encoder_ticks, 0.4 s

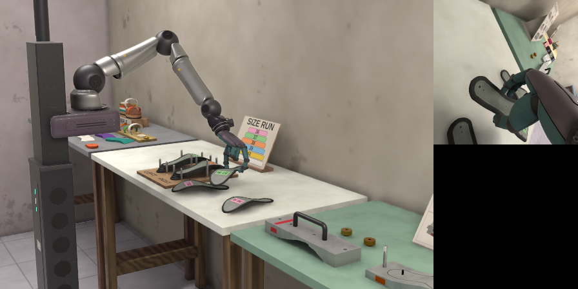R joints -4 69 -48 99 53 6 -4, 465 -355 89, -20 -15 -97, 45 -89 5, 42, tips 16 15 124, 24 72 125, 6 74 125, -10 41 57, -22 41 52. Torso joints 781. Base. Camera -618 -2057 601, 50 84 -21, 86 -51 0
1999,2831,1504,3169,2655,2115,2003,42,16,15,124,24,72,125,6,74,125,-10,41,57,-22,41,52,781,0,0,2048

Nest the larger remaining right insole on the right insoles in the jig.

2238,2615,1830,3298,2374,1863,1842,28,17,42,118,23,60,122,5,61,121,-10,42,57,-21,42,51,781,0,0,2048
